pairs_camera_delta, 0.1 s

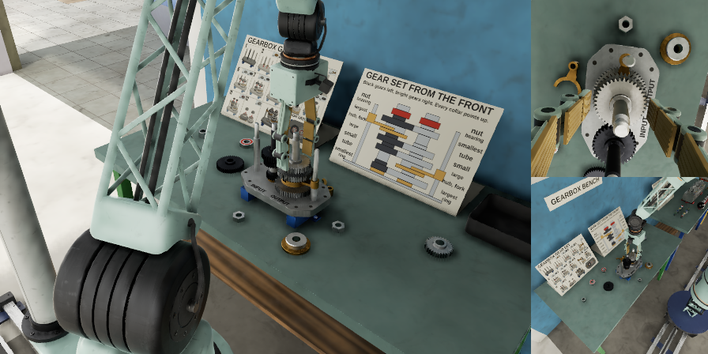R 78 -60 1227, 0 83 55, -69 40 -61, 87. Camera 798, 0 -83 -55

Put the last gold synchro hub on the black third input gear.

position x=+0 y=-31 z=-23 rotation rx=-0.1 ry=+0.0 rz=+0.0
